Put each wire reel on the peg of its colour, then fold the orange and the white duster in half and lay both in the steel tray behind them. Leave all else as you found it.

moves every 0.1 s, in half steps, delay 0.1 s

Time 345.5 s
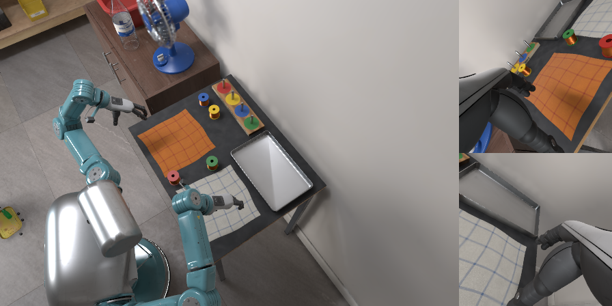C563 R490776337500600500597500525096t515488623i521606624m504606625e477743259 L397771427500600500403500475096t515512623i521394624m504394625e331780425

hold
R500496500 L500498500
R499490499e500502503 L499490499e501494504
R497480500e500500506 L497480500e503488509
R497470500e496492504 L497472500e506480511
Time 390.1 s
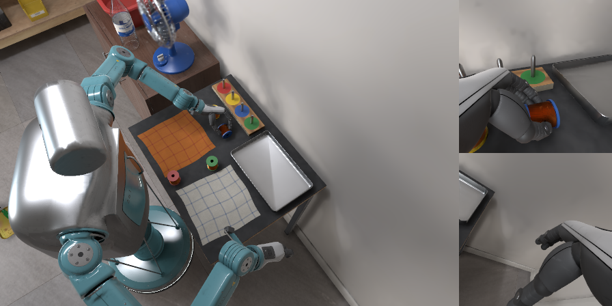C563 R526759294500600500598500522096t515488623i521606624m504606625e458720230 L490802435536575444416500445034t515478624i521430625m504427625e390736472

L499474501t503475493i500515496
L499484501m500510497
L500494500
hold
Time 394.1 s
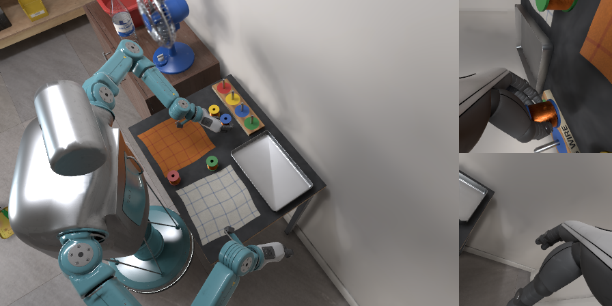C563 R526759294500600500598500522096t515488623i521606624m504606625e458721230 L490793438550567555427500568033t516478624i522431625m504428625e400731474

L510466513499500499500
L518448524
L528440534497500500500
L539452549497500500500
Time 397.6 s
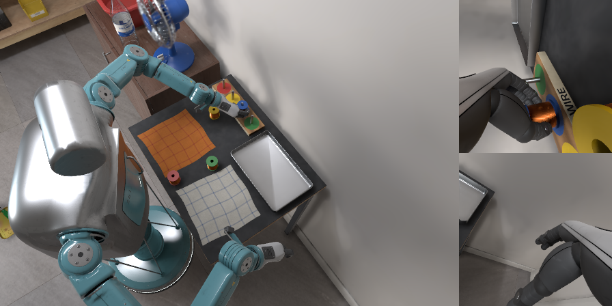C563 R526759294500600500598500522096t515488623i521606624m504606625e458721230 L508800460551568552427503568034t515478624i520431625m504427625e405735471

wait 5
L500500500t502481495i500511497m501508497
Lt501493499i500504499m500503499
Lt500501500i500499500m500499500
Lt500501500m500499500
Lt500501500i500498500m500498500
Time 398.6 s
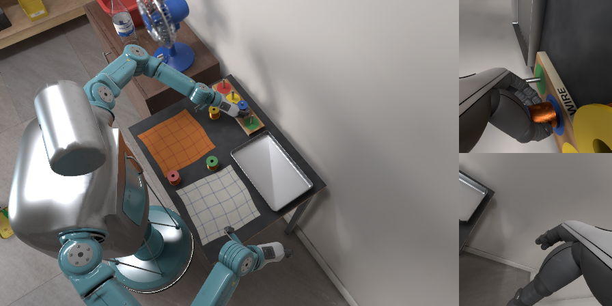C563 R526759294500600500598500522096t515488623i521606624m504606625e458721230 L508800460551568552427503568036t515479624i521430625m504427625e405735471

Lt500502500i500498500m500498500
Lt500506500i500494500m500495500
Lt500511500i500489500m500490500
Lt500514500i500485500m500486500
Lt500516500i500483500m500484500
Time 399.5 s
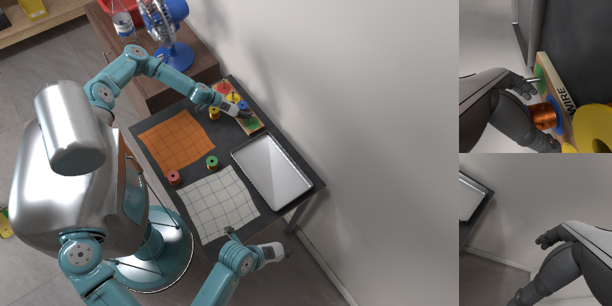C563 R526759294500600500598500522096t515488623i521606624m504606625e458721230 L508800460551568552427503568086t515504625i521403625m504403626e405735471

hold
L499500499
L499498499
L496490496
L492478491499498501500
L485462484494494503500
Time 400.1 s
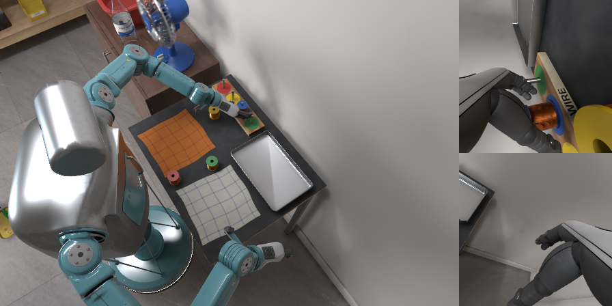C563 R526759294500600500598500522096t515488623i521606624m504606625e458721230 L508800459551568552427503568086t515504625i521402625m504403626e405735472

L482448479487490504500
L478440469483484505500
L472442457482482507500
L468460442480480508500
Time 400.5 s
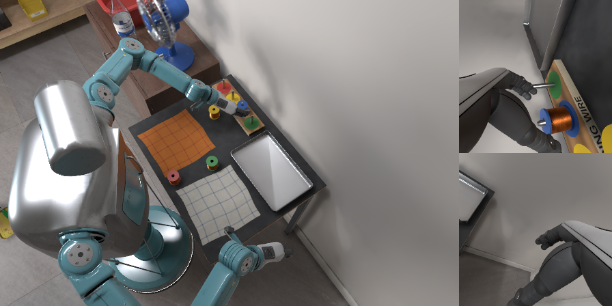C563 R526759294500600500598500522096t515488623i521606624m504606625e458721230 L504791456547573550423505564086t515504625i521402625m504403626e402729474

L468478430479478510500
L471490425476478510500
L473494423474478511500
L473496423474476511500
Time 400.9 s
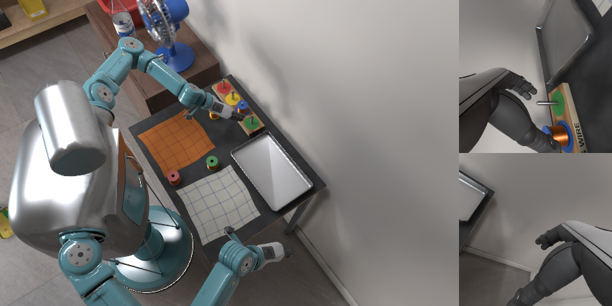C563 R526759294500600500598500522096t515488623i521606624m504606625e458721230 L497784440533584543413510548086t515504625i521402625m504403626e403729474

L473496423474474511500
L473498423474474511500
L471498425474476511500e531534478
L471500425474476511500e533534474
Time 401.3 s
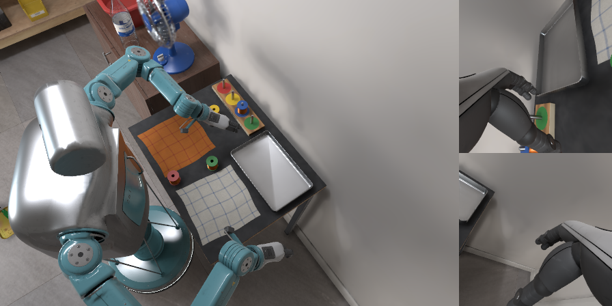C563 R526759294500600500598500522096t515488623i521606624m504606625e458721230 L490783424519593531405510529086t515504625i521402625m504403626e408737470

L473504426476476510500
L473514426476478510500
L471524430477478508500
L475528440480480508500
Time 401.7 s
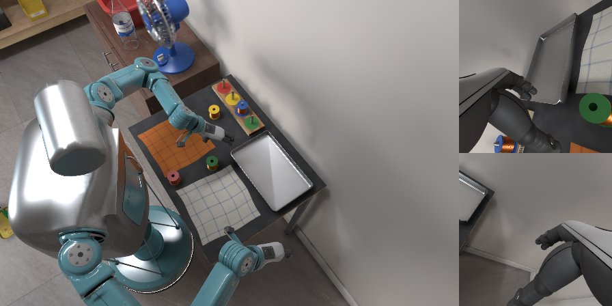C563 R526759294500600500598500522096t515488623i521606624m504606625e458720230 L483785407508598516401506511086t515504625i521403625m504403626e414745463

L479530453482482507500
L485526467484486507500
L490520479489490506500
L496510490494494503500
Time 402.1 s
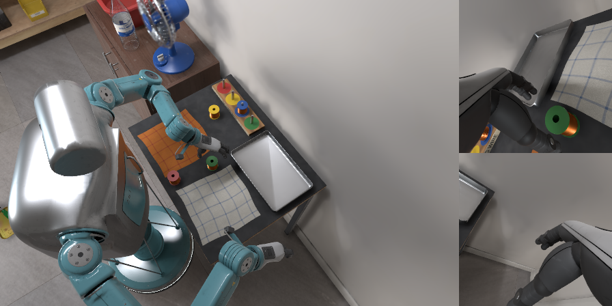C563 R526759294500600500598500522096t515488623i521606624m504606625e458721230 L479791396501600503400501497086t515504625i521402625m504403626e415754456

hold
hold
L500512500t501498500i500503500m500502500
L500526500t501493500i500509500m500508500
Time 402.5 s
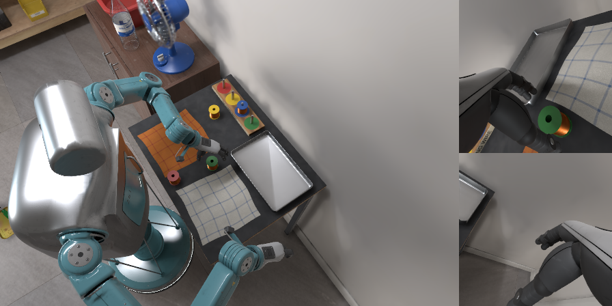C563 R526759294500600500598500522096t515488623i521606624m504606625e458720230 L478792395500600500400500494086t515504625i521402625m504403626e415755455

L500540500t500489500i500512500m500511500
L500544500t500489500i500512500m500511500
L501538501t500490500i500512500m500512500
L500528500t500490500i500512500m500512500
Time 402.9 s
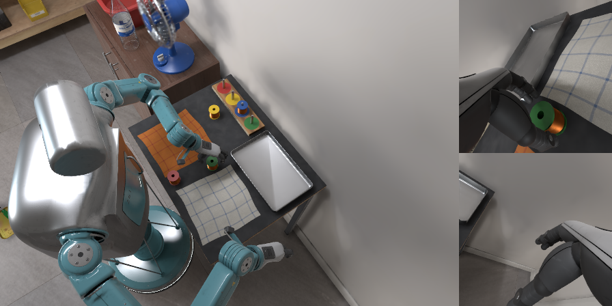C563 R526759294500600500598500522096t515488623i521606624m504606625e458721230 L478799395500600501400500494064t515493625i521415625m504414626e413757455

L500516500t500491500i500512500m500512500
L500508500t500491500i500511500m500512500
Lt500490500i500505500m500506500
Lt500497500i500501500m500501500
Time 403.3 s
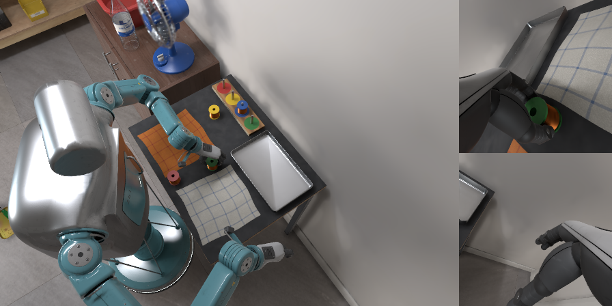C563 R526759294500600500598500522096t515488623i521606624m504606625e458720230 L478803395500600500400500494038t515482625i521429626m504429626e412758454

Lt501490498i500508498m500504498
Lt502479494i500516495m500509496
Lt503470491i499522493m500512496
hold
Lt502469490i499522493m501512496
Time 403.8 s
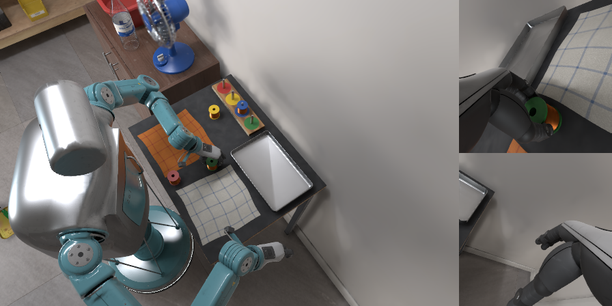C563 R526759294500600500598500522096t515488623i521606624m504606625e458721230 L478803395500600500400500494034t515480624i521430625m504430625e412758454

hold
hold
L500482500
L500460500e514486509
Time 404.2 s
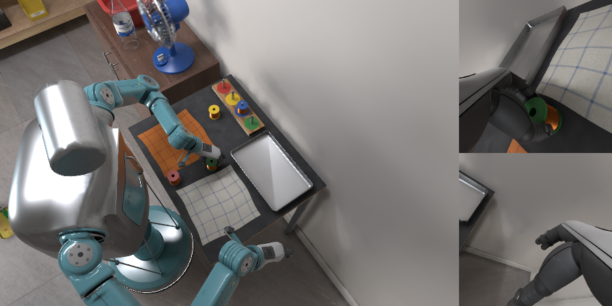C563 R526759294500600500598500522096t515488623i521606624m504606625e458721230 L478803395500600500400500494034t515480624i522431625m504431625e412758454

L503432500e524478513
L506412503
L517404520
L532412539
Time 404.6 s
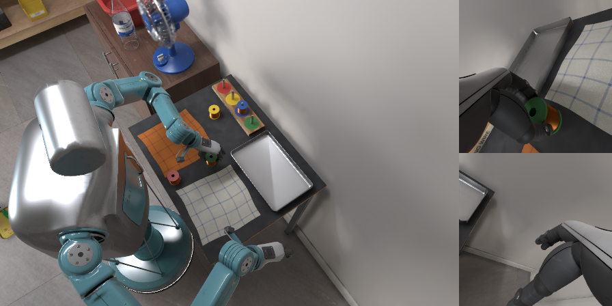C563 R526759294500600500598500522096t515488623i521606624m504606625e458721230 L478793395500600500400500494034t515480624i522431625m504431625e416754456

L549440559
L560468573
L568486581500498500500
L571494584
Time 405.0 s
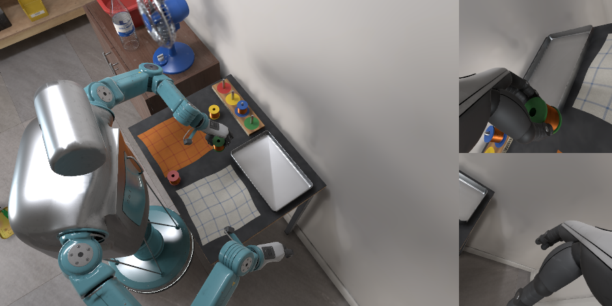C563 R526759294500600500598500522096t515488623i521606624m504606625e458721230 L486778404500600500400500494034t515480624i522431625m504431625e419746461

L570496583
L568498584
L568498584
L570498583499498499500
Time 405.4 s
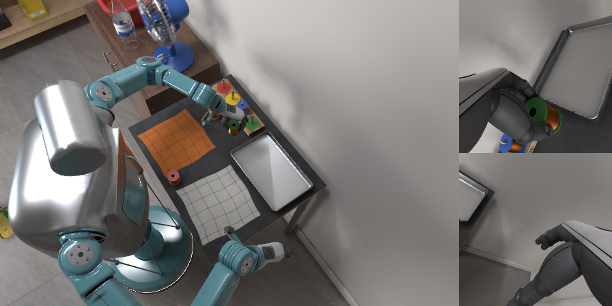C563 R526759294500600500598500522096t515488623i521606624m504606625e458721230 L501777422499600500400499494034t515480624i522431625m504431625e419741464

L566498579
L557500570
L542508549
L525514529
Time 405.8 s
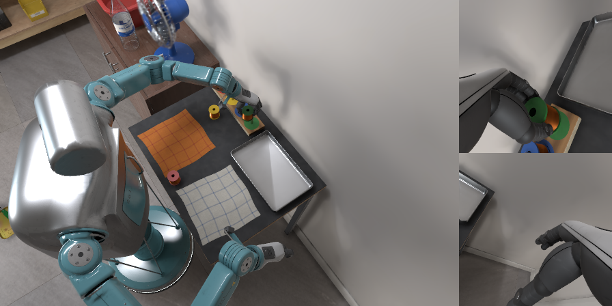C563 R526759294500600500598500522096t515488623i521606624m504606625e458721230 L517777441499600499400499493034t515480624i522431625m504431625e424739463

L511510511
hold
L500498500t504469490
hold
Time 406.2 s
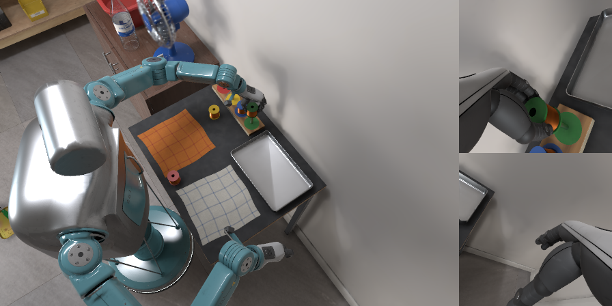C563 R526759294500600500598500522096t515488623i521606624m504606625e458721230 L520779445500600499400500493034t515480624i522431625m504431625e426739461

L500500500
L500504500
L501508499
L503512500
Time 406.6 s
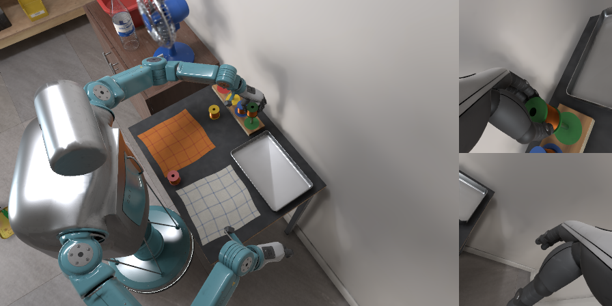C563 R526759294500600500598500522096t515488623i521606624m504606625e458721230 L520780445500600500400500493034t516480624i522431625m504431625e426739461

L503516500e500500500
L500520500
L500524500
L500536500
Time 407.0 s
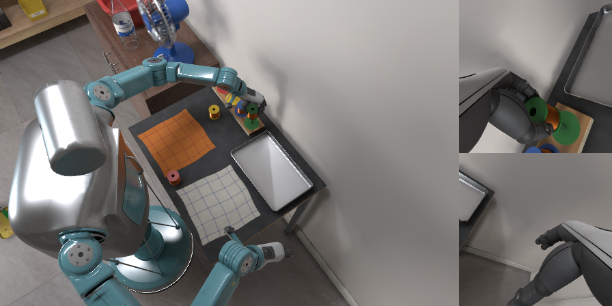C563 R526759294500600500598500522096t515488623i521606624m504606625e458721230 L521783445500600500400500493034t516480624i522431625m504431625e426740461

L500546500
L499548499
L500544500
L500536500t501469490
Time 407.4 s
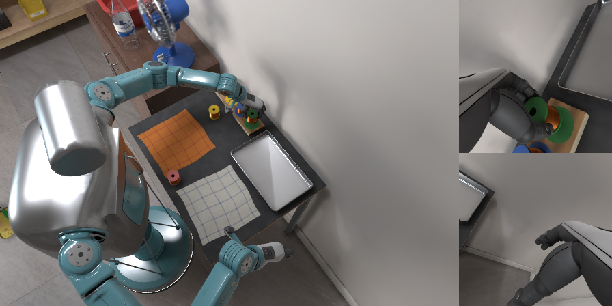C563 R526759294500600500598500522096t515488623i521606624m504606625e458721230 L521793445500600500400500493034t516480624i522431625m504431625e425743459

L500524500
L499510499
hold
L500500500
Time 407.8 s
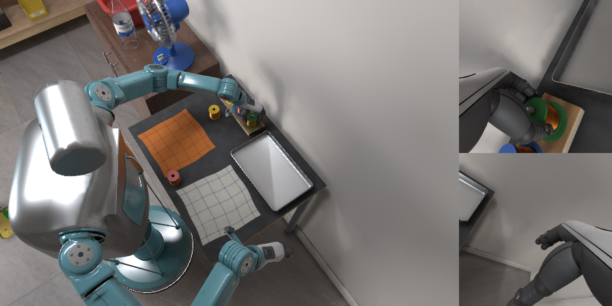C563 R526759294500600500598500522096t515488623i521606624m504606625e458721230 L521798445500600500400500493034t516480624i522431625m504431625e425745458

hold
Lt502476494i498516495m501509497
Lt500492499i499506499m500503499
L500498500t500501500i500499500m500499500
Li501499500
L499494501t500501500i501498500m500498500
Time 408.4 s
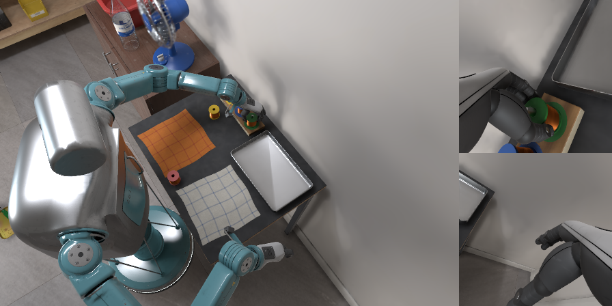C563 R526759294500600500598500522096t515488623i521606624m504606625e458721230 L521798445500600500400500493038t515482624i521430625m504429625e425745458

L499482501t500501500i500498500m500498500
L500464500t500504500i500495500m500494500
L500442497t500508500i499489500m500489500
L497424494t500514500i499484500m500484500
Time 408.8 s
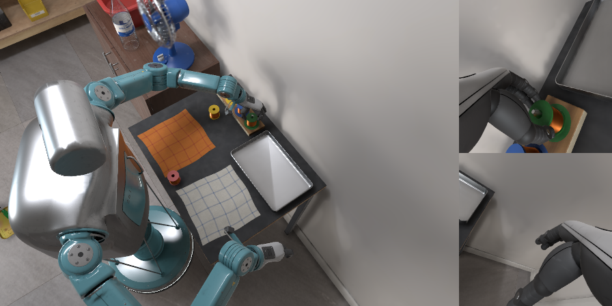C563 R526759294500600500598500522096t515488623i521606624m504606625e458721230 L520793445500600500400500493046t515485624i522425625m504424626e425744459

L485432476t500515500i499483500m500483500
L474452456t500513500i500486500m500486500
L474476453
L481492466
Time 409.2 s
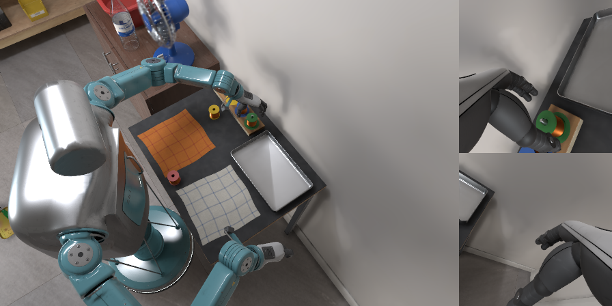C563 R526759294500600500598500522096t515488623i521606624m504606625e458721230 L517780439500600500400500493082t515502625i521405626m504405626e425740462

L490500481
L497500494
L499500499500500500500
L500500500
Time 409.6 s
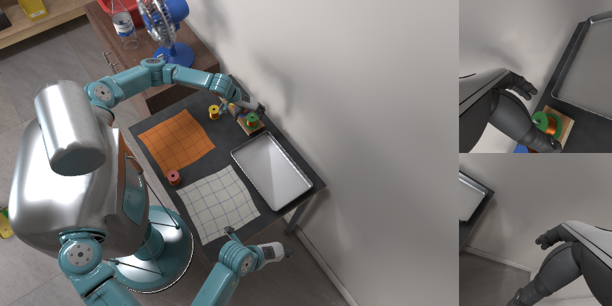C563 R526759294500600500598500522096t515488623i521606624m504606625e458721230 L515780435500600500400500493086t515504625i521403626m504403626e424741462

B500500501
B500497509
B499493524
B499488541
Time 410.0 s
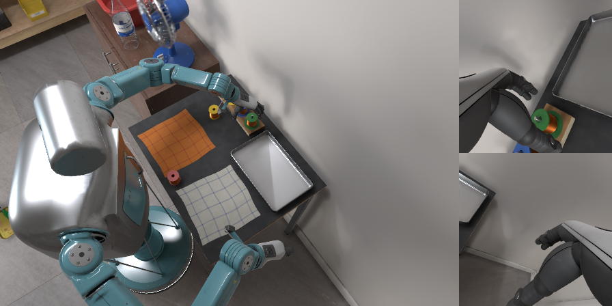C563 R527759296500600500597500524096t515488623i521606624m504606625e460721231 L513780437500600500400500491086t515504625i521403626m504403626e423741462

B499484554
B500481562
B500480564
B499481562
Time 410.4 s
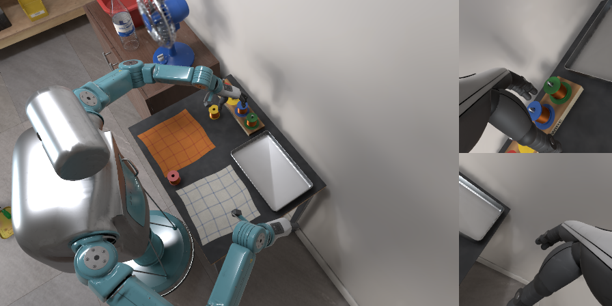C563 R534759314500600500592500540096t515488623i521606624m504606625e476721237 L496780450500600500404500474086t515504625i521403626m504403626e404741460

B499484556
B500487545
B500492529
B500497512
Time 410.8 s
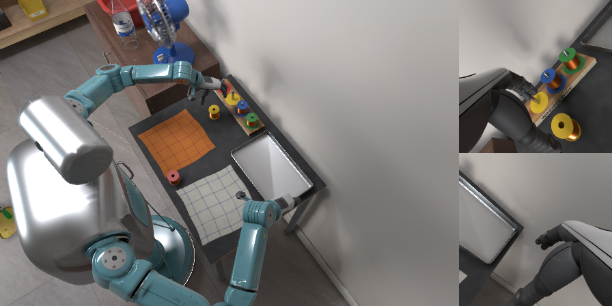C563 R537759331500600500584500554096t515488623i521606624m504606625e494721247 L478780460500600500409500459086t515504625i521403626m504403626e384741454

hold
hold
hold
hold
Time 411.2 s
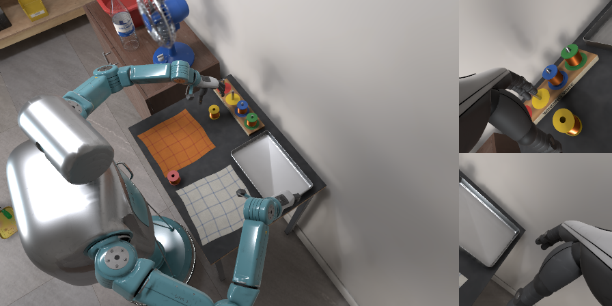C563 R537759332500600500584500555096t515488623i521606624m504606625e496721249 L477780461500600500409500458086t515504625i521403626m504403626e382741453

hold
L506510497500494500500
L511522492500488500500
L511540492500486500500
L506552494500486500500
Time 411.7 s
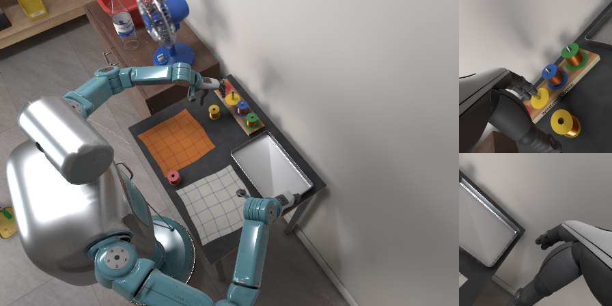C563 R537759332500600500584500555096t515488623i521606624m504606625e496721249 L478782460500600500411500454086t515504625i521403626m504403626e383742452

L501546499500486500500
L501532499500490500500
L500516500
hold
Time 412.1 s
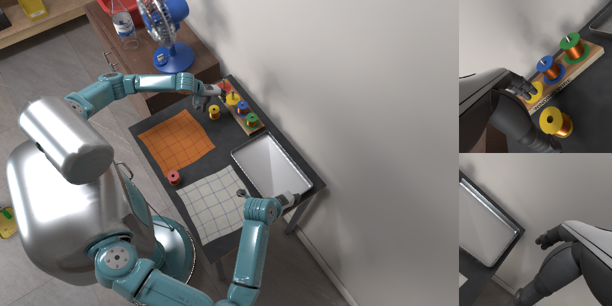C563 R537759332500600500584500555096t515488623i521606624m504606625e496721249 L479790459500600500415500447086t515504625i521403626m504403626e385747449

hold
L500500500
L500502500t500498500i500502500m500502500
L501512501t500492500i500507500m500508500
L501526501t500489500i500511500m500511500
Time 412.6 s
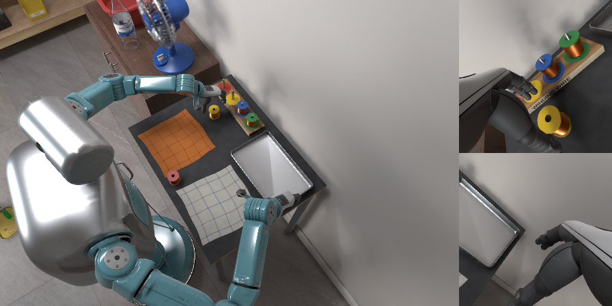C563 R537759332500600500584500555096t515488623i521606624m504606625e496721249 L479792459500600500416500446085t515504625i521404626m504404626e385747449

L501538499t500490500i500510500m500512500
L500544500t500490500i500510500m500512500
L500538500t500490500i500511500m500512500
L500528500t500491500i500511500m500513500
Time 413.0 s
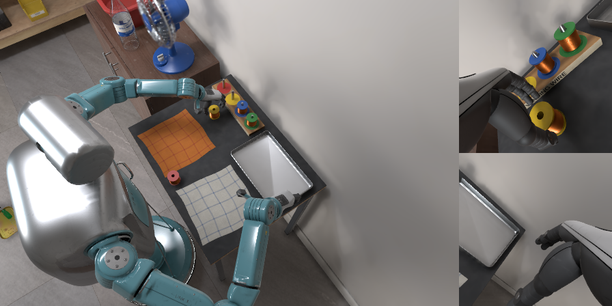C563 R537759332500600500584500555096t515488623i521606624m504606625e496721249 L479799459500600500416500446059t515491625i521416626m504418626e385750447

L500516500t500491500i500512500m500512500
L500508500t500490500i500506500m500506500
Lt500490499i500506499m500500499
Lt501491498i500507498m501505498
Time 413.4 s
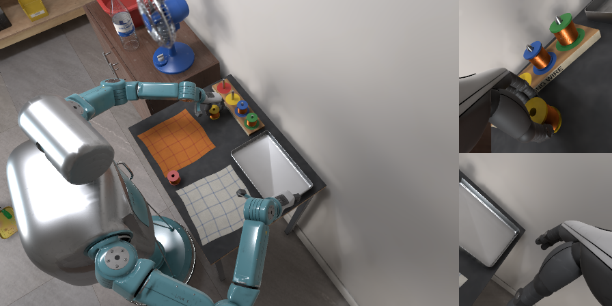C563 R537759332500600500584500555096t515488623i521606624m504606625e496721249 L479803459500600500416500446036t515481625i521429626m504430626e385751446

Lt502480495i499515496m501510497
Lt502479494m501511496
Lt501481495m500510497
Lm500509497
Li500513496
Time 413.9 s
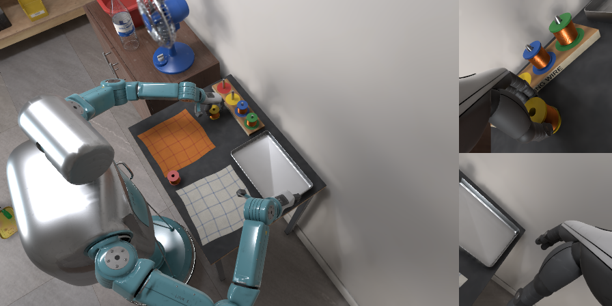C563 R537759332500600500584500555096t515488623i521606624m504606625e496721249 L479803459500600500416500446034t516479624i521431625m504430625e385751446

hold
hold
L500488500
L500472500
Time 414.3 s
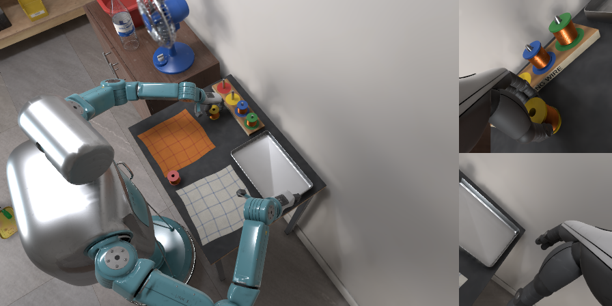C563 R537759332500600500584500555096t515488623i521606624m504606625e496721249 L479803459500600500416500446034t515480624i522432625m504431625e385751446

L501448501500508500500t502478495
L501430501500520500500t502475493i499514496m501509497
L506418506500528500500t502472492i498516495m501511497
L513416513500532500500t502471491i498517494
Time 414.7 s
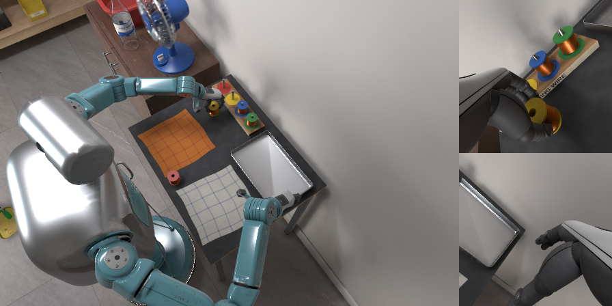C563 R537759332500600500584500555096t515488623i521606624m504606625e496721249 L479794459500600500413500452034t515480624i522432625m504431625e384747449

L529426527500536500500m500511496
L545442540500538500500
L557464550500538500500
L563484556500536500500
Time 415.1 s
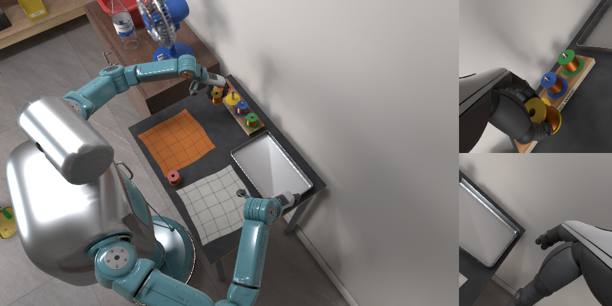C563 R537759332500600500584500555096t515488623i521606624m504606625e496721249 L485779464500600500403500475033t516479624i521432625m504431625e390739452

L560496553501534499500
L550502546501530499500
L534508532501520499500
L520512517503510500500
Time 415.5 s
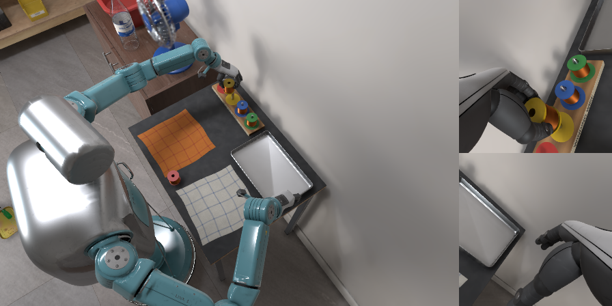C563 R537759332500600500584500555096t515488623i521606624m504606625e496721249 L497777475500600499400500500033t516479624i521432625m503431625e409732448

L507510510
hold
hold
hold
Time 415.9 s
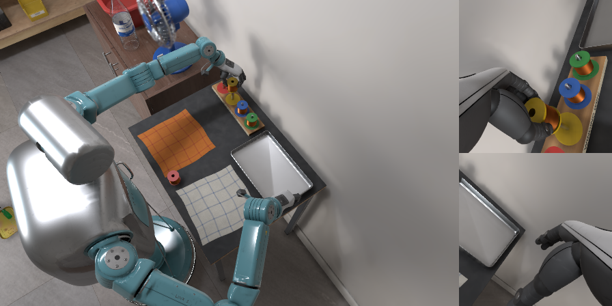C563 R537759332500600500583500555096t515488623i521606624m504606625e496721249 L500779478500600500400500504033t516479624i521432625m503431625e415729445

L500504497
L500508497
L500512497
L501516499
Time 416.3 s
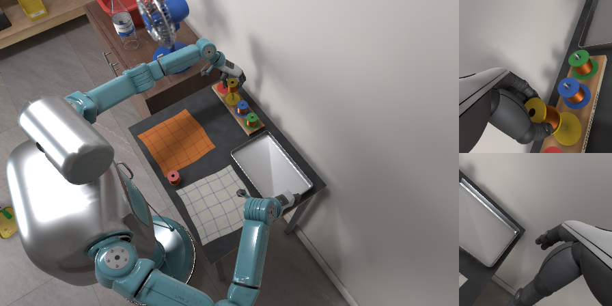C563 R537759332500600500584500555096t515488623i521606624m504606625e496721249 L500781477500600500400500504033t516479624i521432625m503431625e415730445

L501520499
L500526500
L499536501
L499544499
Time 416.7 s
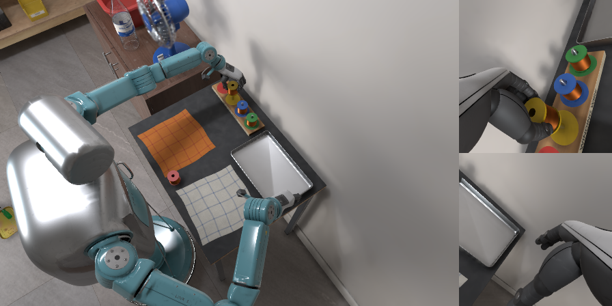C563 R537759332500600500584500555096t515488623i521606624m504606625e496721249 L500785477500600500400500504033t516479624i521432625m503431625e416731443

L501548499
L501546501
L501534501e548472469
L499524496e550462471
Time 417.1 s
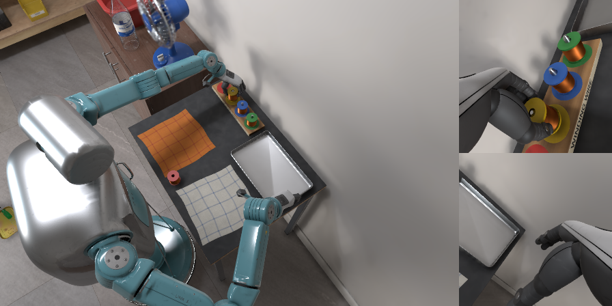C563 R537759332500600500584500555096t515488623i521606624m504606625e496721249 L500796478500600500400500504033t516479624i521432625m503431625e421732439

L497512494e533472479
Le514490492
hold
hold
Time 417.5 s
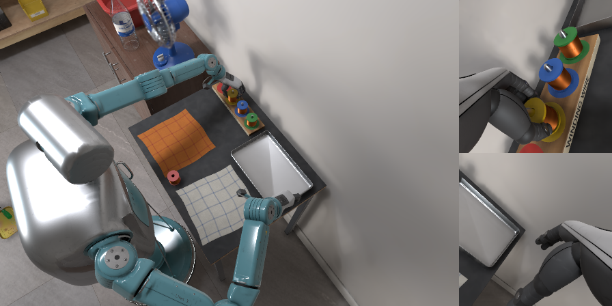C563 R537759332500600500584500555096t515488623i521606624m504606625e496720249 L499798477500600500400500504033t514479624i521432625m503430625e427726435

L500498500t502479495i500513497m501509497
Lt501493499i500505499m500503499e479524515
Lt500501500i500499500m500499500
L500494500t500501500m500499500e489512511
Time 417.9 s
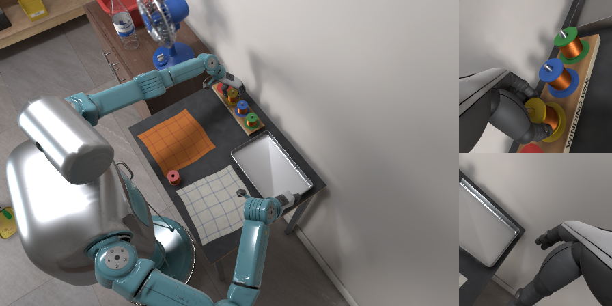C563 R537759332500600500583500555096t515488623i521606624m504606625e496720249 L500798477500600500400500504035t514480624i521431625m503430625e426728436

L501478501t500501500i500498500m500498500e476516518
L501460501t500501500i500498500m500498500e461520529
L499436499t500504500i500494500m500494500e450514538
L494420489499502499500t501509499i500488500m501489499
